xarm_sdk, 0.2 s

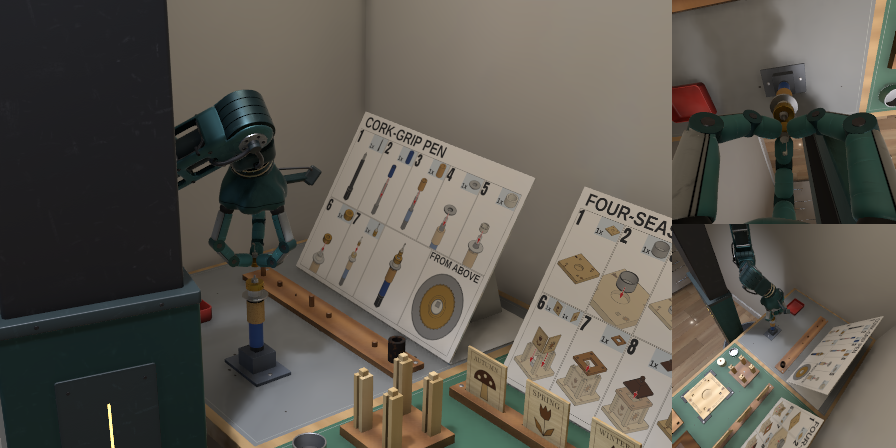R 49 -261 968, 0 0 -100, -90 44 0, 8, tips 0 -12 135, 11 6 136, -11 6 136. Base. Camera -1234 183 1584, 85 -37 -38, -40 -91 0
arm.set_servo_cartesian([48.8, -260.6, 967.8, -179.9, 0.3, -116.3])
arm.set_gripper_position(45)
arm.move_thumb(0.0, -11.5, 135.3)
arm.move_index(10.8, 6.2, 135.7)
arm.move_middle(-10.9, 6.3, 135.8)
base.move(0.0, 0.0, 0.0)

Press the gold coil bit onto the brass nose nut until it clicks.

arm.set_servo_cartesian([48.7, -260.8, 957.8, -179.9, -0.2, -116.3])
arm.set_gripper_position(0)
arm.move_thumb(0.0, 3.3, 123.5)
arm.move_index(-9.2, -5.8, 116.8)
arm.move_middle(9.1, -5.7, 116.9)
base.move(-0.1, 0.0, 0.0)
